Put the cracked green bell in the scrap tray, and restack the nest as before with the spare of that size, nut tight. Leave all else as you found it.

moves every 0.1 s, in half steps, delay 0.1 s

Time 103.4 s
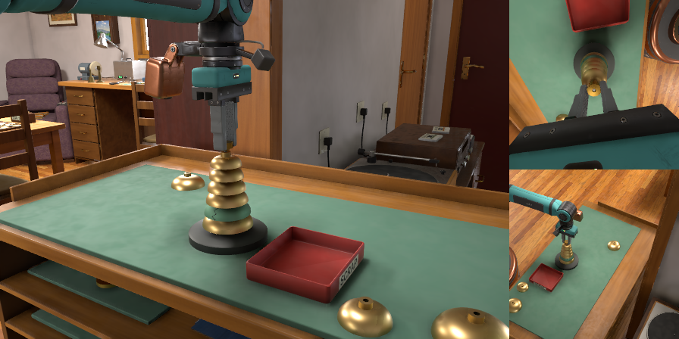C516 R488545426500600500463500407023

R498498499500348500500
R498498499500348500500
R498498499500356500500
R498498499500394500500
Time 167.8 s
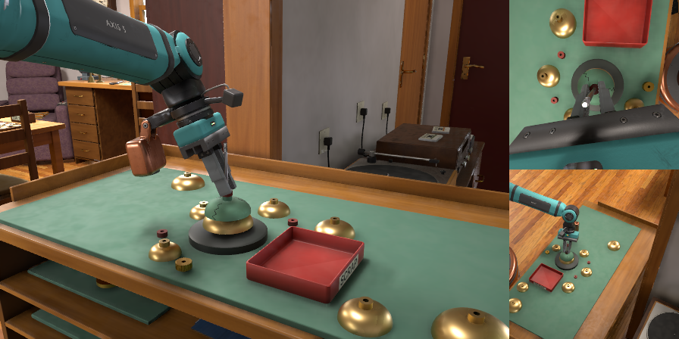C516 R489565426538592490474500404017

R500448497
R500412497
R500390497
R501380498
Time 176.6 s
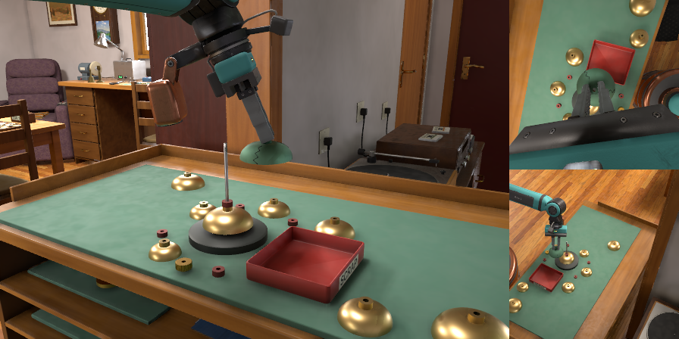C516 R509543409538592499498500400015

R571610434501472498500
R558610444501474498500
R544602456500478500500
R528580471500484500500
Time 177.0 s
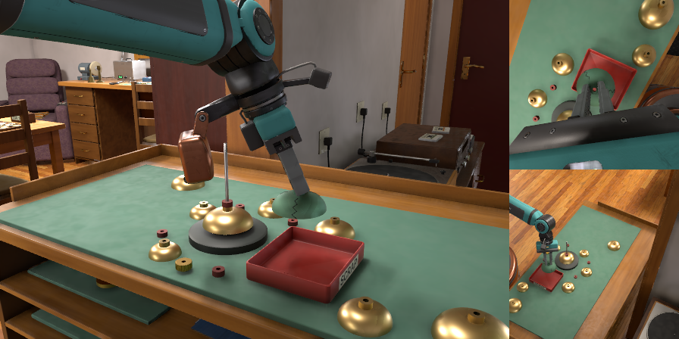C516 R519560399539592505512500401015

R517556483500490500500
R506532492500494500500
hold
hold
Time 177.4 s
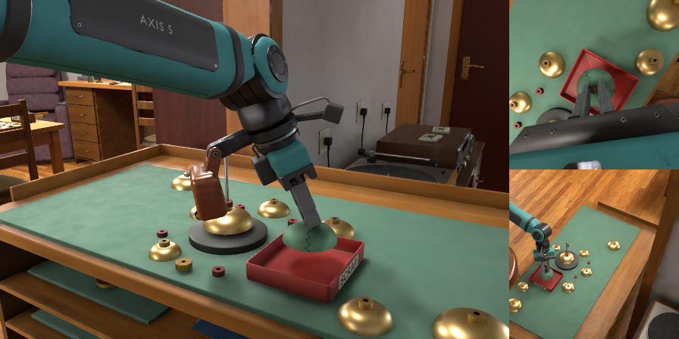C516 R521567397538592507517500401015

hold
hold
R498514499
R498532499
R498544499
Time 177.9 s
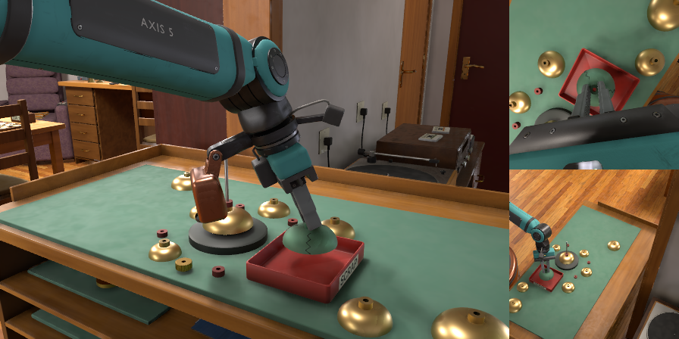C516 R521569397538592507517500401015

R498546499
R498538499
R497530497
hold
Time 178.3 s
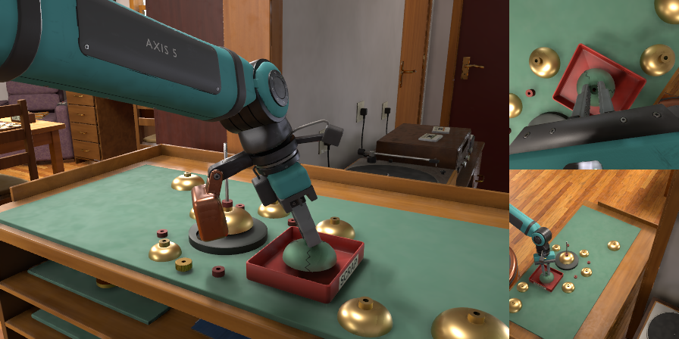C516 R521576398538592507517500401015

hold
R500500497
hold
hold
R498500499500500500517
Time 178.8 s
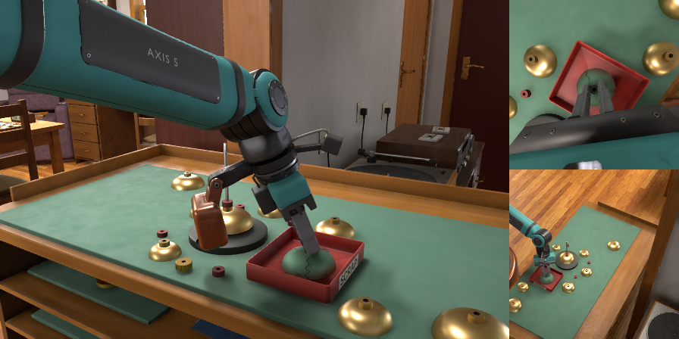C516 R521578397538592507517500401015

hold
hold
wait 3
R500486497
R498470499
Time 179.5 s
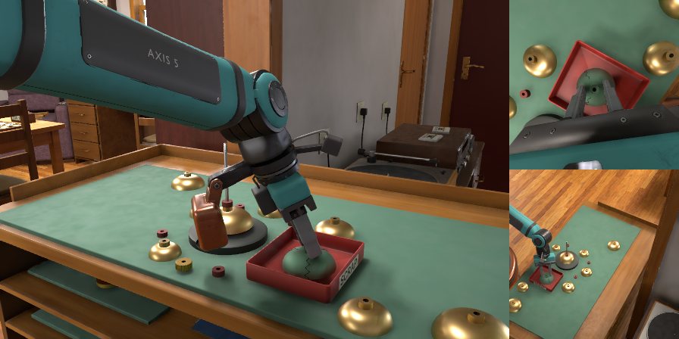C516 R521578397538592507517500401032

R497434503501502498500
R492400509501506498500
R483376525500508500500
R472370544500510500500
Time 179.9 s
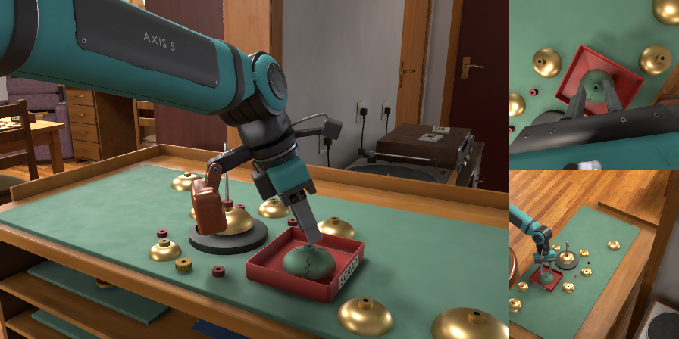C516 R521568398538592506515500401032

R457380568500510500500
R445398587500510500500
R434420604500510500500
R427444616500510500500
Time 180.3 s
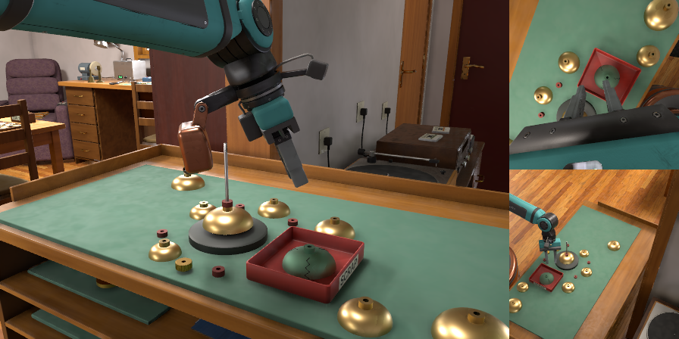C516 R514550409538592504510500401032

R420466623500510500500
R418484627500512500500
R418498627501512498500
R419508628501512498500
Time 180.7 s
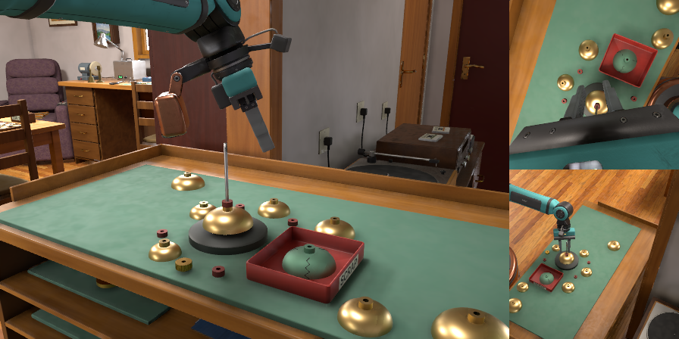C516 R504544426538592502505500400032

R419518628500510500500
R421524626500510500500
R420532623500510500500
R420536623500512500500
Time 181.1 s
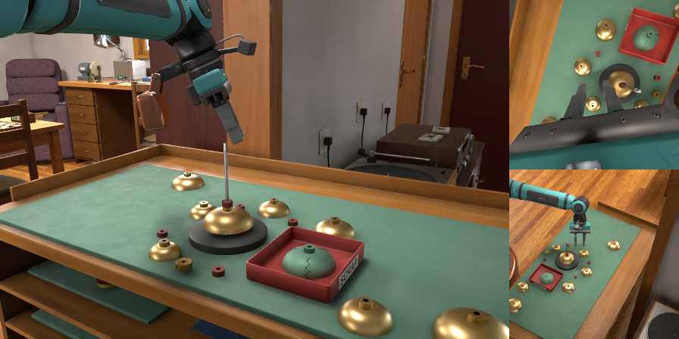C516 R491547446539592499498500400032

R422542622502512501500
R424546622502512501500
R424550619502510501500
R424552619500510500500
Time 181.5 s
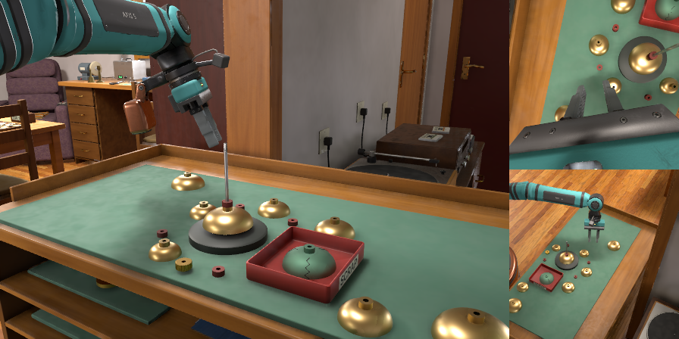C516 R478554468539592496491500400032

R425556617500510500500
R428560614501510498500
R434560604501508498500
R444554588503506500500
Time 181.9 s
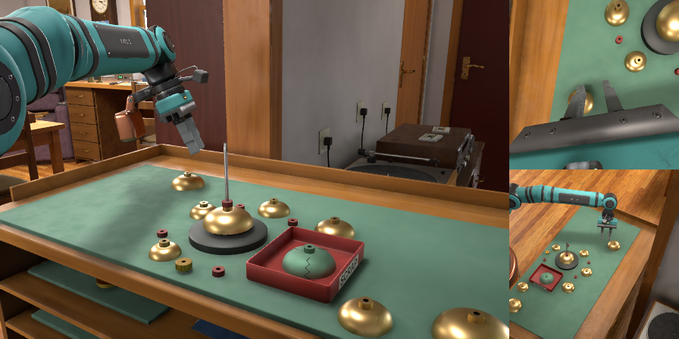C516 R466563487539592494485500401032

R458544564502504501500
R474532541502504501500
R486518520
R492508509
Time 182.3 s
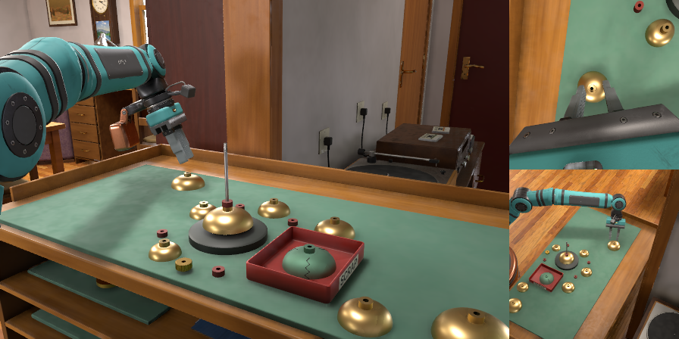C516 R460571498538592493483500402032

R497502503500500500500
hold
hold
hold
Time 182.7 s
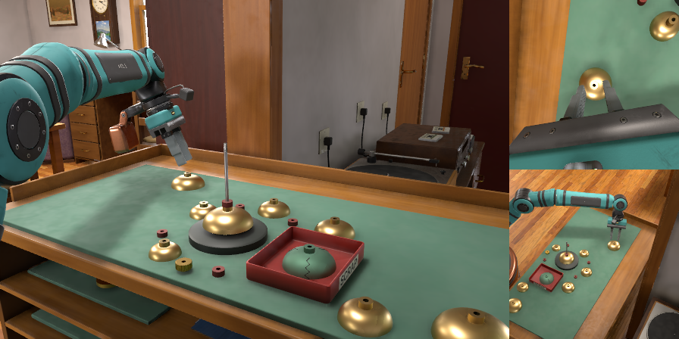C516 R459572499538592493482500402032

R500496497
hold
hold
R501496496
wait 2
R507512498
R511526499
R511536499
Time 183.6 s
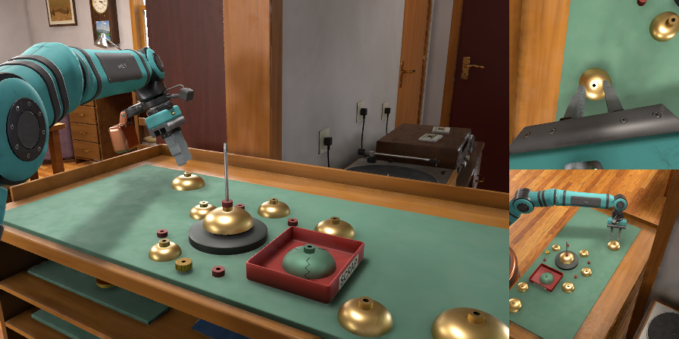C516 R459572499538592493482500402032

R510536498
R505524497
hold
hold
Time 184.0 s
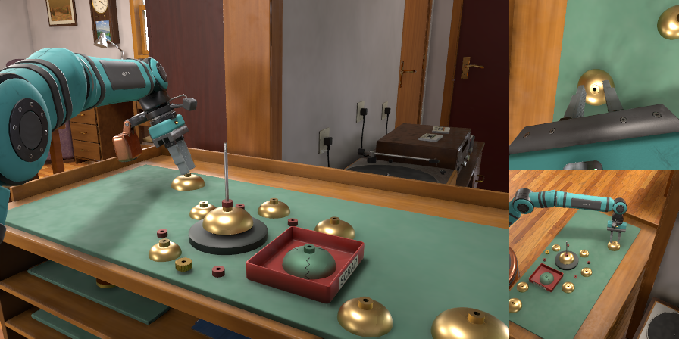C516 R461578499538592493482500402032

hold
hold
R501498498500500500468
hold
hold
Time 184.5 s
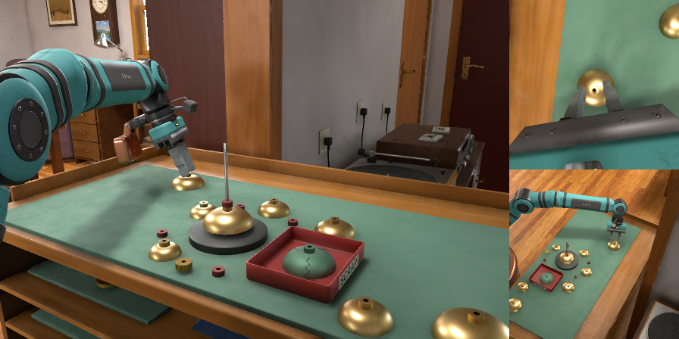C516 R461578499538592493482500402016

hold
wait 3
R500486497
R501472496
R506440479
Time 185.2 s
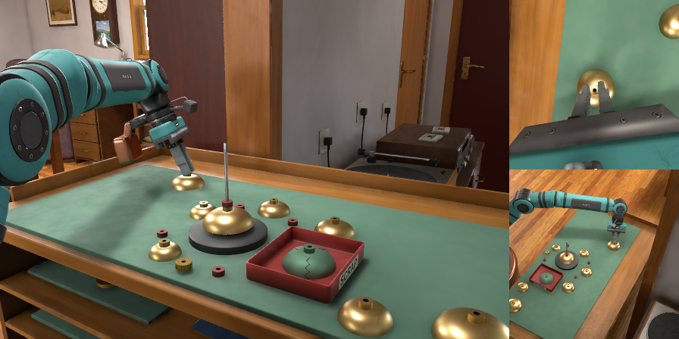C516 R461577499538592493482500402015

R514410460500502500500
R525390435
R534386414500504500500
R540392396500504500500
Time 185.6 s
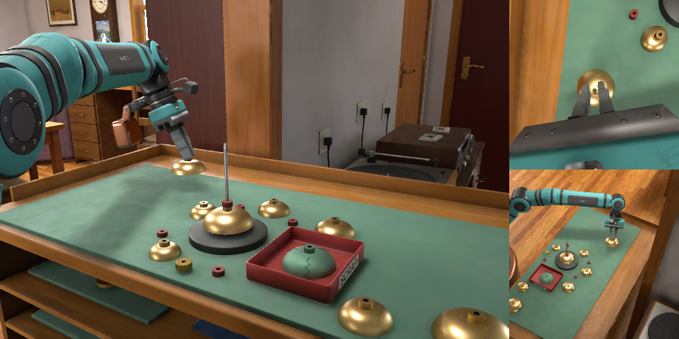C516 R464563491538592493481500402015

R545400384500504500500
R547408379500506500500
R550414375
R549418373500506500500
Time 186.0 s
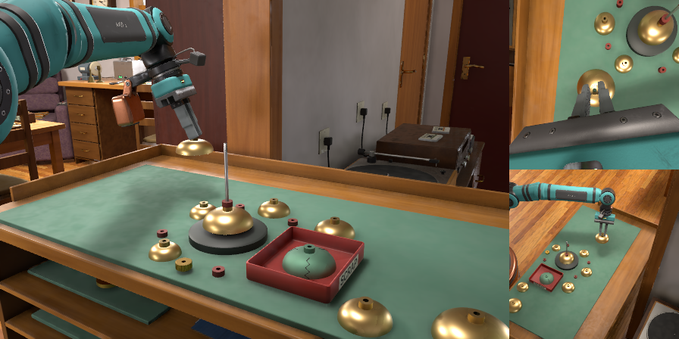C516 R471548473538592492479500402015

R549424370
R552428367500504500500
R551434364500504500500
R554440361500506500500
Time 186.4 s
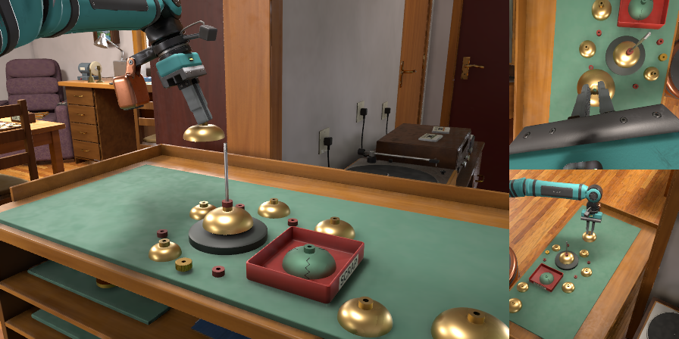C516 R479537453538592491477500403015

R554448361
R552464369
R545480384500504500500
R532498416
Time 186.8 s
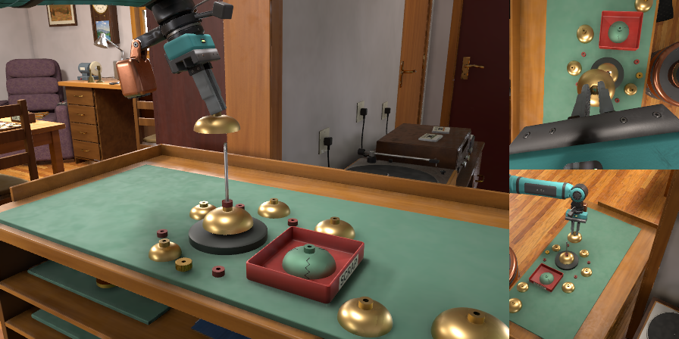C516 R487531432538592490475500403015

R519510448
R509512474
R503508487
hold
